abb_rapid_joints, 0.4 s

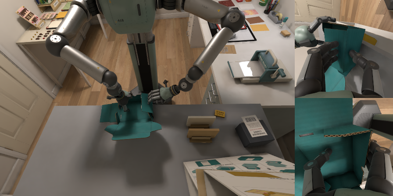R joints 88 15 -114 86 -64 12 -21, 471 -48 851, -21 8 -97, -98 -4 21, 76, tips 0 -41 146, 23 54 149, 0 52 148, -23 53 148. L joints 80 57 -120 104 -12 23 53, 479 115 891, 7 -82 -57, -6 57 -82, 28, tips 0 24 145, 23 -22 147, 0 -22 147, -23 -23 147. Torso joints 788. Base. Camera 981 195 1666, -56 -12 -82, -5 99 -11
T_ROB_R: MoveAbsJ [87.6,15.3,-114.4,86.5,-64.4,12.0,-20.5], vmax, fine, tool0;
T_ROB_R: g_MoveTo 75.7;
T_ROB_R: Set_thumb [0.0,-41.4,146.4];
T_ROB_R: Set_index [23.0,53.5,148.8];
T_ROB_R: Set_middle [0.0,52.0,148.5];
T_ROB_R: Set_ring [-23.0,52.6,148.2];
T_ROB_L: MoveAbsJ [80.1,57.0,-119.9,103.5,-11.8,23.1,53.0], vmax, fine, tool0;
T_ROB_L: g_MoveTo 28.0;
T_ROB_L: Set_thumb [0.0,23.6,144.9];
T_ROB_L: Set_index [23.0,-21.8,146.8];
T_ROB_L: Set_middle [0.0,-22.2,146.7];
T_ROB_L: Set_ring [-23.0,-23.2,147.2];
Set_torso [788.0];
Set_base [0.0,0.0,0.0];

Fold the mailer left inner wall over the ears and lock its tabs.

T_ROB_R: MoveAbsJ [86.4,14.5,-115.1,83.6,-64.2,13.9,-22.3], vmax, fine, tool0;
T_ROB_R: g_MoveTo 125.8;
T_ROB_R: Set_thumb [0.0,-86.9,138.8];
T_ROB_R: Set_index [23.0,74.8,146.1];
T_ROB_R: Set_middle [0.0,74.8,146.1];
T_ROB_R: Set_ring [-23.0,75.3,145.9];
T_ROB_L: MoveAbsJ [79.9,56.3,-119.9,102.4,-12.0,23.8,53.3], vmax, fine, tool0;
T_ROB_L: g_MoveTo 24.1;
T_ROB_L: Set_thumb [0.0,23.9,145.0];
T_ROB_L: Set_index [23.0,-21.0,146.6];
T_ROB_L: Set_middle [0.0,-17.8,144.9];
T_ROB_L: Set_ring [-23.0,-17.6,145.2];
Set_torso [786.5];
Set_base [-0.4,0.0,0.0];
